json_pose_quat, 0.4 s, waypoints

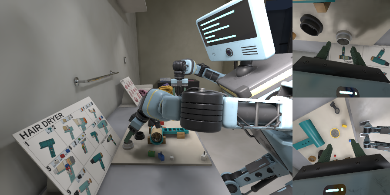R 433 -271 181, 0 0 -100, -100 1 0, 60. L 675 117 70, 55 -8 -83, 13 99 -1, 63. Base. Camera 441 748 424, 21 -95 -23, -98 -21 -5
{"right": {"position": [0.433, -0.271, 0.181], "rotation": [0.003, -0.703, 0.711, 0.000], "gripper": 0.060}, "left": {"position": [0.675, 0.117, 0.070], "rotation": [0.287, 0.062, 0.956, -0.022], "gripper": 0.063}, "base": [0.000, 0.000, 0.000]}

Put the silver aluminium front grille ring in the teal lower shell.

{"right": {"position": [0.433, -0.270, 0.181], "rotation": [0.002, -0.704, 0.710, 0.001]}, "left": {"position": [0.680, 0.119, 0.068], "rotation": [0.294, 0.063, 0.954, -0.023]}}
